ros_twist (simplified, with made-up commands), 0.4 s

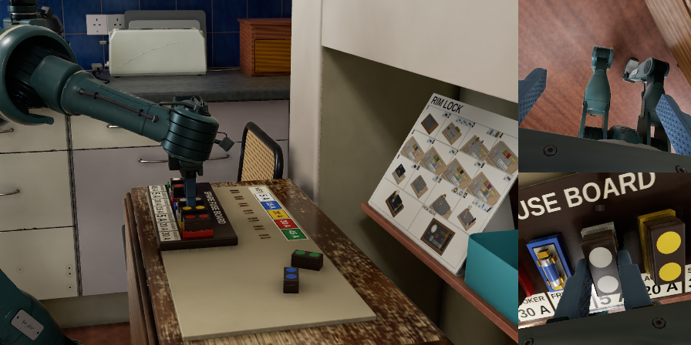R 369 -305 815, 0 0 -100, -66 -75 0, 26. L 310 168 1076, 0 0 -100, 0 -100 0, 110. Base. Camera -701 -1288 1294, 77 57 -27, 60 -80 1

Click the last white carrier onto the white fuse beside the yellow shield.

right_twist: {linear: {x: 0.000, y: 0.000, z: -0.029}, angular: {x: 0.00, y: 0.00, z: 0.00}}
right_gripper: {position: 0.000}
left_twist: {linear: {x: 0.000, y: 0.000, z: 0.000}, angular: {x: 0.00, y: 0.00, z: 0.00}}
left_gripper: {position: 0.110}
cmd_vel: {linear: {x: 0.000, y: 0.000}, angular: {z: 0.000}}
